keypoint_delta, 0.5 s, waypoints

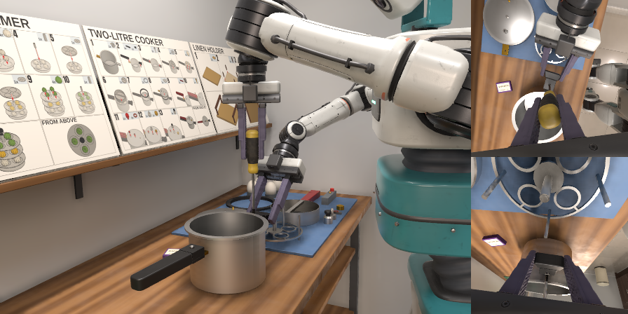R 56 312 982, -38 71 -59, 84 0 -55, 53. L 36 151 952, 0 100 0, 99 0 -14, 29. Base. Camera 412, 0 16 99, 100 3 0

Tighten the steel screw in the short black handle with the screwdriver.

R500500500508500495492500506 L500505500459500489545500514 B500500500
